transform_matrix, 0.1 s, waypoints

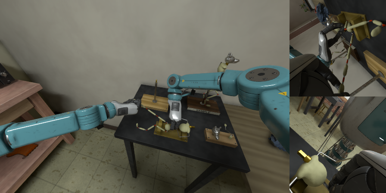R 458 -191 912, -5 -4 -100, -94 34 3, 0, tips 15 46 124, 21 54 126, 4 53 125. L 547 -3 1025, 92 -32 -24, 33 94 3, 1, tips 19 -36 123, 16 -60 125, 7 -44 70. Base. Head -6 40. Camera 150 -9 1379, 76 -8 -64, -10 -99 0
right matrix: -0.333 -0.942 -0.047 0.458 -0.942 0.335 -0.036 -0.191 0.049 0.033 -0.998 0.912; gripper: 0.000; thumb: 0.015 0.046 0.124; index: 0.021 0.054 0.126; middle: 0.004 0.053 0.125
left matrix: -0.220 0.331 0.918 0.547 0.103 0.943 -0.316 -0.003 -0.970 0.025 -0.242 1.025; gripper: 0.001; thumb: 0.019 -0.036 0.123; index: 0.016 -0.060 0.125; middle: 0.007 -0.044 0.070
base: 0.000 0.000 0.000
head: -0.105 0.697

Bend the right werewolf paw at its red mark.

right matrix: -0.333 -0.942 -0.048 0.458 -0.941 0.335 -0.036 -0.191 0.050 0.033 -0.998 0.906; thumb: 0.016 0.050 0.122; index: 0.021 0.048 0.124; middle: 0.004 0.051 0.125
left matrix: -0.197 0.340 0.919 0.549 0.197 0.932 -0.303 -0.004 -0.960 0.121 -0.251 1.026; gripper: 0.000; thumb: 0.015 -0.042 0.122; index: 0.017 -0.053 0.123; middle: 0.007 -0.044 0.068
head: -0.102 0.696
